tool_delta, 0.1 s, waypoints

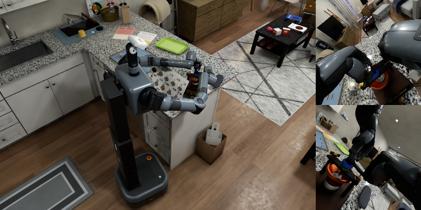R 365 1282 1610, 3 82 57, 4 -57 82, 0, tips 17 37 123, 24 48 123, 6 57 125, -14 43 56. L 298 1271 1647, 1 100 -1, -52 0 -85, 17, tips 16 -32 122, 25 -63 124, 6 -66 124, -13 -40 64. Base. Camera 1494, -2 71 70, 100 2 0

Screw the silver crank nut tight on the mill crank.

R500500502500500500500t501510497i500497498m500487492r500500500 L499499502499498515484t502485496i499506499m500509497r500500498 B500500500
